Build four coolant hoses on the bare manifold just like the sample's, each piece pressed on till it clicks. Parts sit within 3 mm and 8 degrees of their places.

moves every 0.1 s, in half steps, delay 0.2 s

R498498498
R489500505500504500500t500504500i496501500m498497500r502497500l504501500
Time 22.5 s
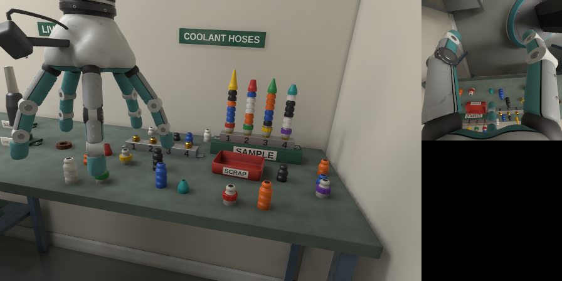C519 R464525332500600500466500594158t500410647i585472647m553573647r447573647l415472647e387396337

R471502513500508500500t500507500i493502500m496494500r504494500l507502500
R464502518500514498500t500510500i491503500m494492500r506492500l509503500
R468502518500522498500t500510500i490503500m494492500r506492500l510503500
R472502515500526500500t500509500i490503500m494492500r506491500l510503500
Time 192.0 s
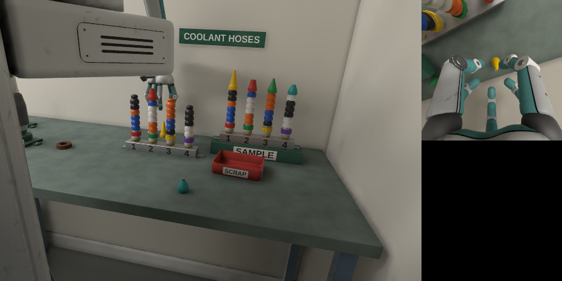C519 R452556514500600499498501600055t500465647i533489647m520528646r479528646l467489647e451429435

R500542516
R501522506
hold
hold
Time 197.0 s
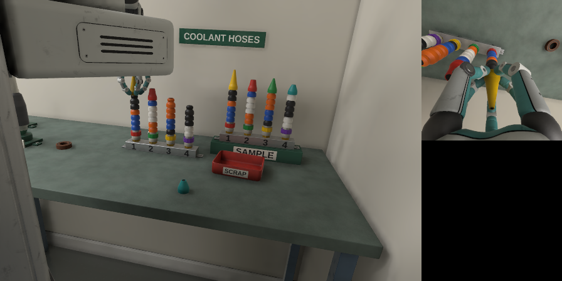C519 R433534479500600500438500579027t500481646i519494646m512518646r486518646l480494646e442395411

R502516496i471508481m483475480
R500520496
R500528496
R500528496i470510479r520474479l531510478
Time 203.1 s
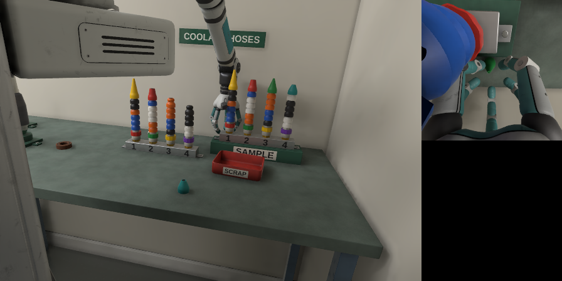C519 R519571502500600500456500590051t500467646i532490646m520527646r480527646l468489646e486444430

R498562496
R497562492
R496556486i506494503
R496532480i510492504
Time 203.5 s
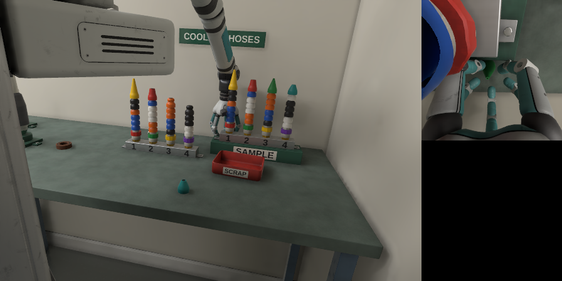C519 R519581504500600500456500590049t500469645i525498643m520527646r480527646l468489646e487454432

Rt500496502i511491505
Rt500495502i512490504
R495518478t500497501i505491503m499499500r501500500l501501500
R495510495t500500501i502493502m497497500r503497500l504502500
R495502511504496500500
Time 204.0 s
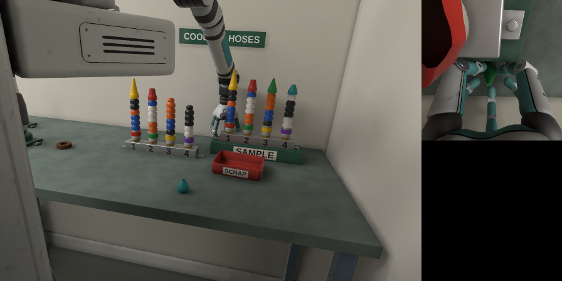C519 R519582505500600498456502590048t500470646i526498645m520527646r480527646l468489646e486456432

R492498519506492499500t500502499i496497499m497496498r502496498l504501498
R488496519506490499500t500513495i484503493m490486493r510486493l516505493
R483496512504488500500t500520490i474508485m484478485r515479486l525508486
R479498507502484500500t500497501i505498502m502503502r498504502l496499502
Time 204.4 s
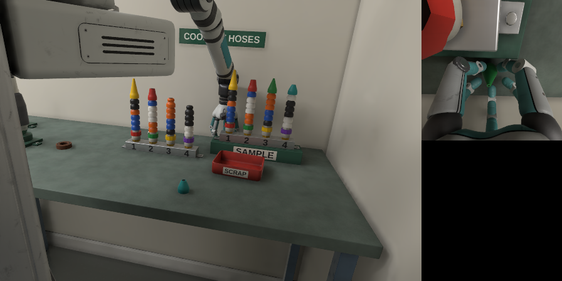C519 R518582507500600499453501588041t500471646i525492646m516523646r483523645l473491645e485460432

R478496505502482500500t500491505i508497505m507509506r494509506l491497505
R478496503502482500500t500491504
R480498500500484500500t500496502i507498502m504505502
R482498500500486500500
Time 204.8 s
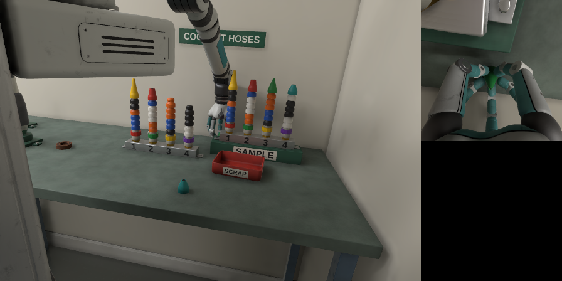C519 R514582510500600500443500582036t500473646i522493645m515520645r485521645l475492645e483458433

Rm501501500
R496496498
R500498498500498500500
hold
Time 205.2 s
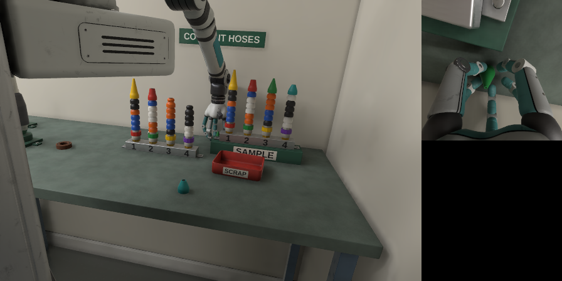C519 R511582510500600500436500577041t500471647i527491646m517523646r484523647l473492646e482458434

hold
R509498493502506500500
R517500490502512500500
R513506492
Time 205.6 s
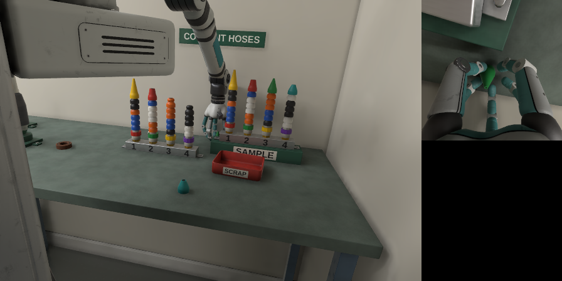C519 R511583510500600500436500577042t500471647i528491646m517523646r484523647l473492646e482458434

R504514496
hold
R500502496
hold
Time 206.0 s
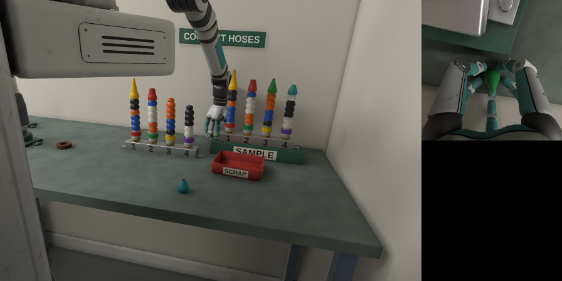C519 R513585509500600500440500580042t500471647i528491646m517523646r484523647l473492646e483460433

hold
Rt500504500i497501500m498498500r502497500l503501500
R500498498500502500500t500505500i496501500m498497500r503496500l505501500
Rt500505500i496501500m497497500r503496500
R500498496500500500500t500505500i495501500m497497500r503496500l505501500
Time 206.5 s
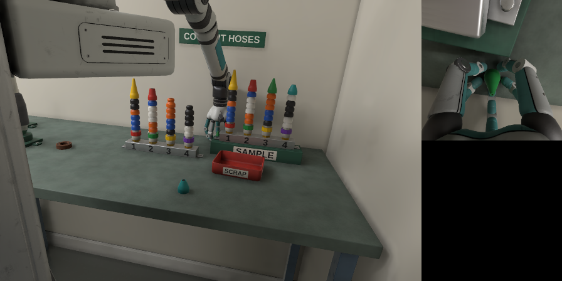C519 R513585509500600500440500580039t500473647i527492646m516522646r484522647l474492647e483460433

Rt500505500i496501500m497497500r503496500l505502500
Rt500505500i495501500m498496500r503495500l505502500
Rt500501500i499500500m500499500r501498500l501500500
Rt500509495i487504494m493489494r508488493l512504494
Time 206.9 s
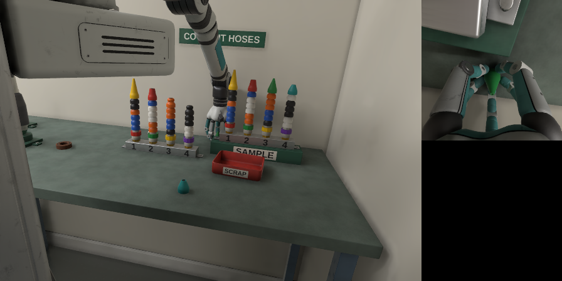C519 R513585509500600500440500580030t500478647i523493647m514520647r487519647l479493647e483460433

Rt500518489i476508485m485480485r515479484l523507485
Rt500524485i469510478m481474479r519473477l531510478
R498494498l529509479
R498474496
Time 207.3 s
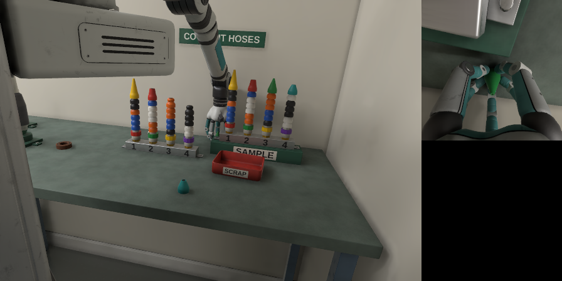C519 R513585509500600500440500580027t500480646i521493646m513518646r488517646l481494646e483461433

R493454493
R482438482500502500500l528508480
R468432471500504500500
R457424463500508500500
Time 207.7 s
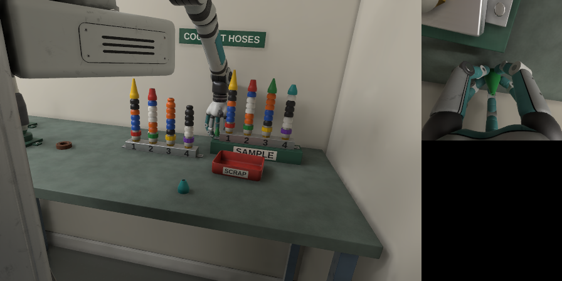C519 R511577508500600500441500581026t500480646i521493646m513518646r488517646l481494646e482450433

R448420454498512500500
R444416452498516500500
R444418452500516502500
R446418452500516502500
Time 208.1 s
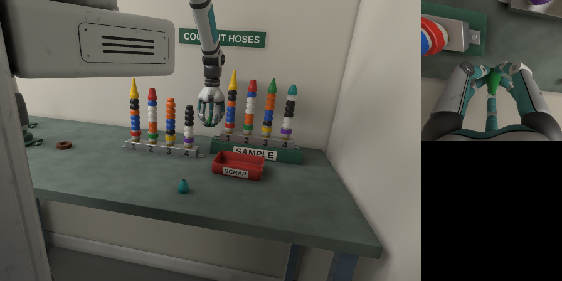C519 R500560499500600500448500585026t500480646i521493646m513518646r488517646l481494646e477426429

R444418452498516500500
R444418452498516500500
R444420452498516500500
R442424448498516502500r519475479
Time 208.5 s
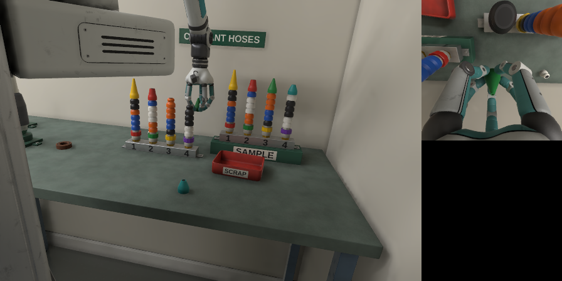C519 R488543489500600501459500591026t500480646i521493646m513518646r488517646l481494646e469407420

R437434447500516502500
R437454445500516500500
R440474449498514500500
R453498461498510502500l528507481
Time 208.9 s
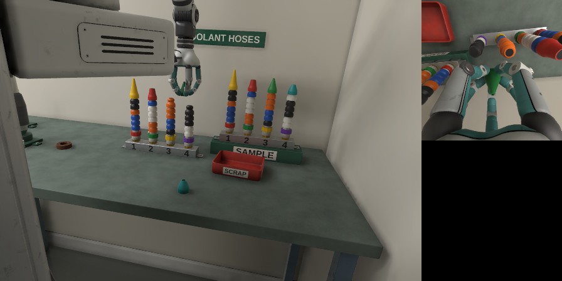C519 R475529478500600501470499595026t500480646i521493646m513518646r488517646l481494646e461392408

R471514475
R486512485500502500500
hold
hold
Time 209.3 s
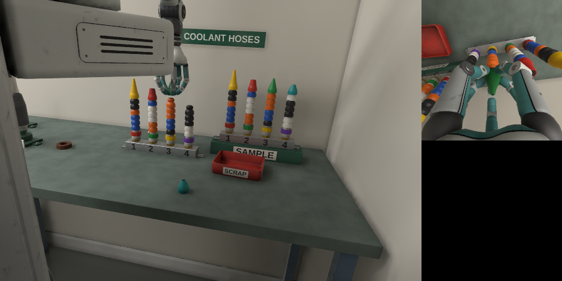C519 R467530472500600500475500597026t500480646i521493646m513518646r488517646l481494646e458390406

hold
R502510498
R502520498
R502522498
R500516498
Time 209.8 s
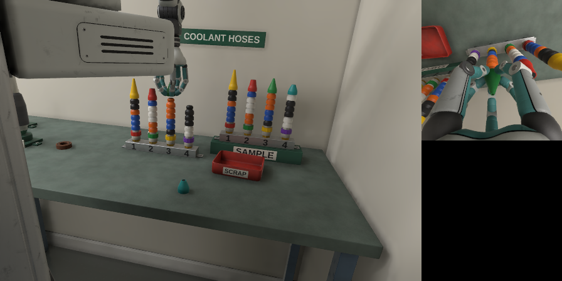C519 R468532472500600500475500597026t500480646i521493646m513518646r488517646l481494646e458391408

R500514496
R500514496
R500520496i471510480m481476480l528506481
R500530496
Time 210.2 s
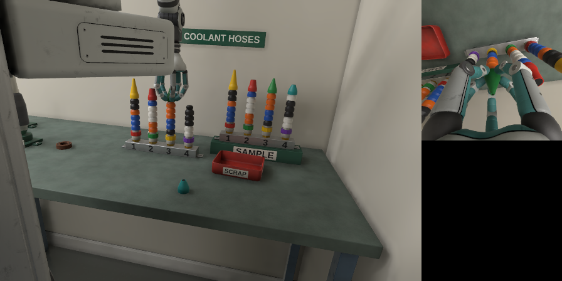C519 R468536472500600500475500597026t500480646i521493646m513518646r488517646l481494646e458393409

R499530494m482475481l528509480
hold
R502528496
hold
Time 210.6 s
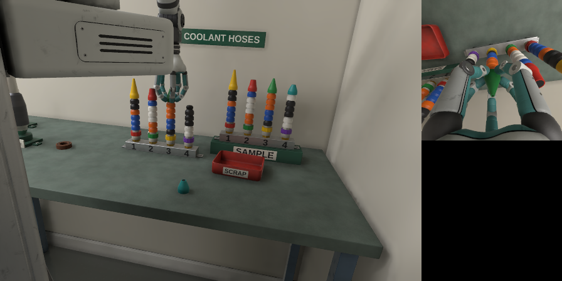C519 R467536472500600501475499597026t500480646i521493645m513518645r488517646l481495645e459394410

R501524494
R501510494
R502496496
R502494496
R502494496
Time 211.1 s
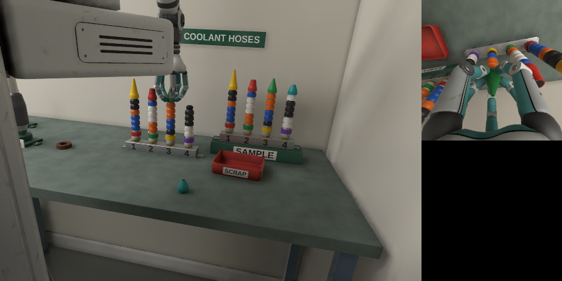C519 R467536472500600500475500597026t500480646i521494646m513518646r488517646l481495645e458393409

hold
hold
Rt500490499i505498499m503505499r497505499l495498499
Rt500492498
Ri506498499r497505499l494498499
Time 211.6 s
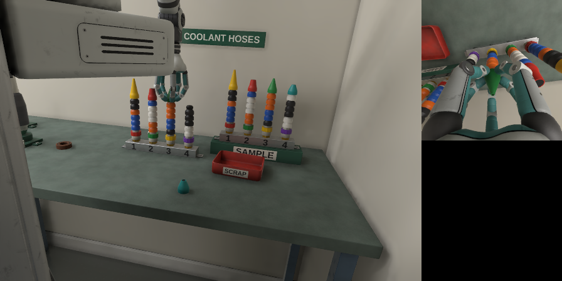C519 R468536472500600500475500597026t500480646i521493646m513518646r488517646l481495645e459393409

Rt500493500i506499499m504505500r496505499l494499499
Rt500497502i505499501m503504501r495506501l492498501
Ri503499502r497504502l494498502
Rt500500502m501501501r498502502l497498502
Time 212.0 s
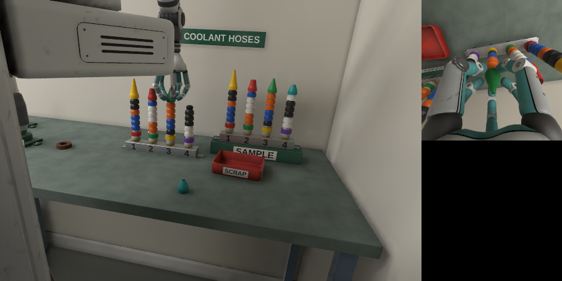C519 R468535472500600500475500597042t500470644i527491644m517523645r484522645l475492644e459393409

Rm500500501r500500501
hold
Ri499500500
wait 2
R500476496t500503500i497501500m499498500r501497500l502501501
R498452498t500503499i496501499m498497499r503496499l503501499
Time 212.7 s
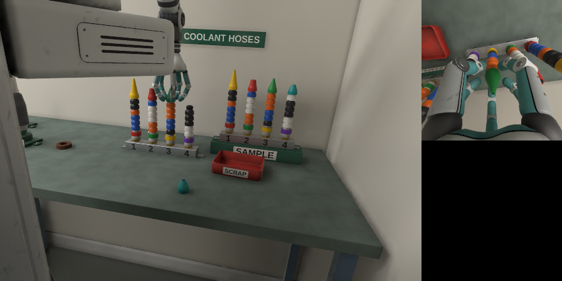C519 R468535472500600500475500597046t500469647i529491646m518525646r482525647l471490646e458393409

R493436509t500510496i486505494m492488494r509488494l513504494
R484434522500502500500t500501500i499500500m499499500r501499500l502501500
R470456550500508500500t500504499i494502498m496495498r504495498l506502498
R456488576500514500500t500496502i506498503m503505503r496505503l495498503
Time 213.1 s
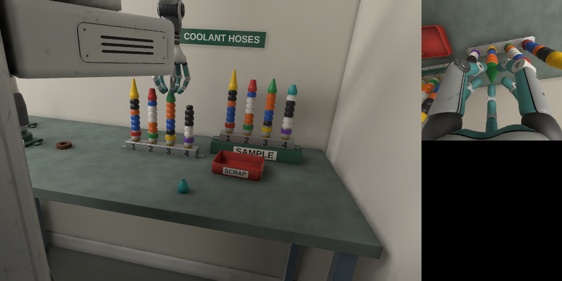C519 R467525474500600500475500597031t500476644i521493644m514519644r487518644l477493644e457388403

R451524582498516500500
R453546580500516502500m503504502
R456558574502516502500
R459564567502514500500
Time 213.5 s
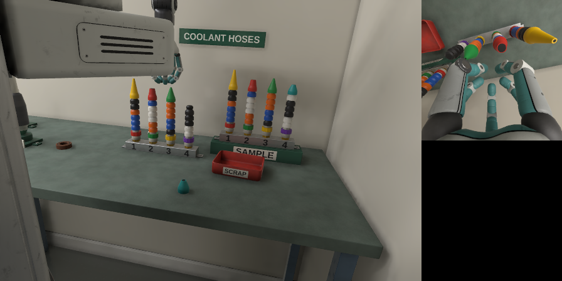C519 R457525490500600499485501599037t500473646i525492646m515522646r485521646l475491646e453398415

R461570563502514500500
R463576561502514500500
R466582554502512500500
R470586550502510502500
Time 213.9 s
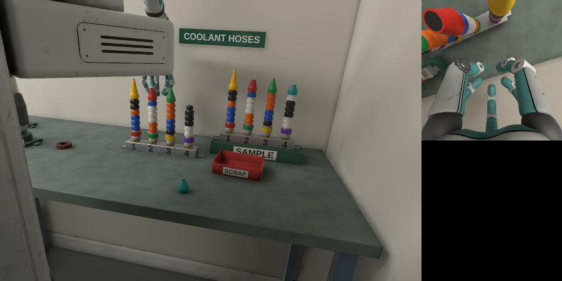C519 R448540506500600499496501600039t500473646i526491646m516523646r484522647l474491646e449415428

R471588548502510502500
R473586545502510500500
R475580541502508500500
R478570535
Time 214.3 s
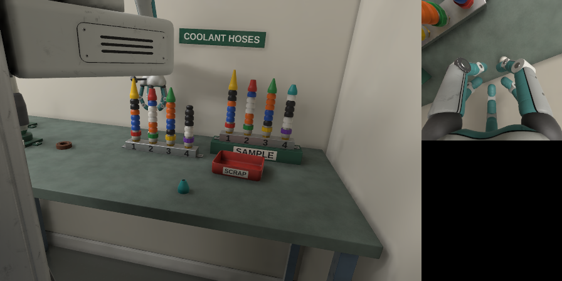C519 R441559518500600499504501600040t500473646i526491646m516523646r484522647l474491646e445438437

R485556524504502502500
R491540513
R498520504502500500500
hold
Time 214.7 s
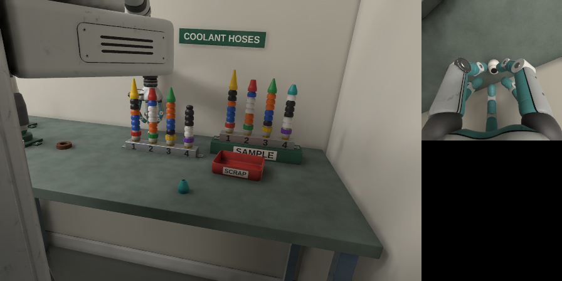C519 R437574525500600500508500600040t500473646i526491646m516523646r484522647l474491646e444456440

hold
hold
R500522496t500503500i497501500m499498500r502497500l502501500
R502542496t500504500i496501500m498496500r503496500l504502500
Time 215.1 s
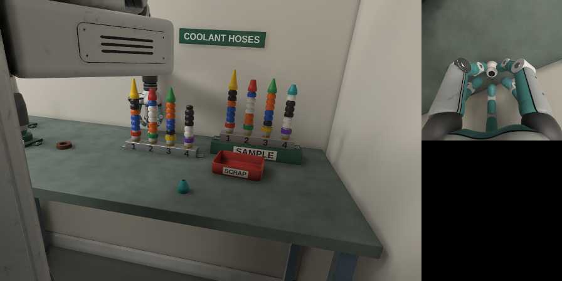C519 R437576525500600500508500600040t500473646i526491646m516523646r484522647l474491646e444457440

R502532496t500504500
Rt500504500i496502500m497496500r503496500l504501500
R500496496t500504500i496502500m497497500r503496500l504501500
Rt500504500i496502500m497497500r503496500l504501500
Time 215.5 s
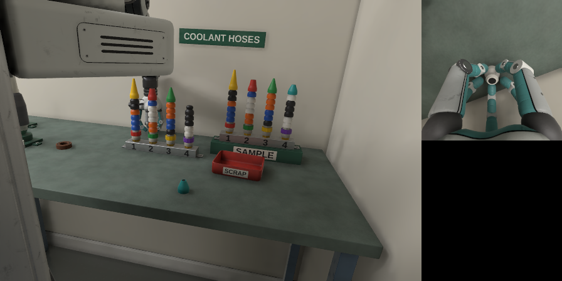C519 R437582526500600500508500600032t500476646i523492646m514519646r486519647l477493646e444464439

Rt500504500i495501500m497496500r503496500l504501500
Rt500504500i495501500m497496500r503496500l504501500
Rt500499500i497501500m497496500r500499500l504501500
Rt500499500i500500499m500500499l504502500
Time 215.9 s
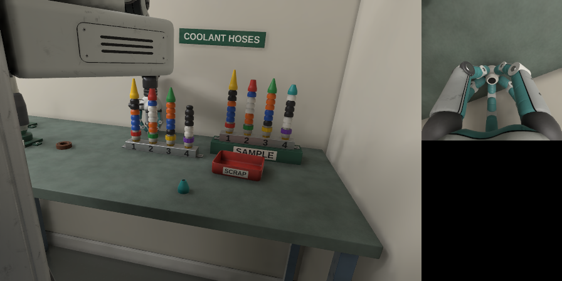C519 R437582525500600500508500600023t500481647i519494647m511516647r489515647l481494646e444463439

Rt500509496i488504494m493490494r508489493l510504495
Rt500524486i469510477m482474478r520473477l529510478
Rt500534474i456514458m474463459r528463457l542514458
Rt500531476i459514461m475465462r526465460l539513462
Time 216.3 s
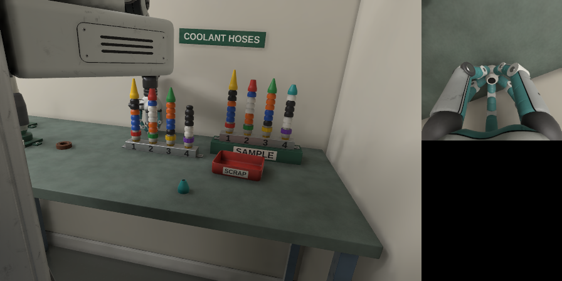C519 R437582525500600500508500600019t500483646i517494646m510514646r490513647l484495646e444463439

R502494496t500530477
R502476496t500526482i464512469m477470470r523469468l534511471
R505454491t500525483i464512470r523469469l533511472
R514440480
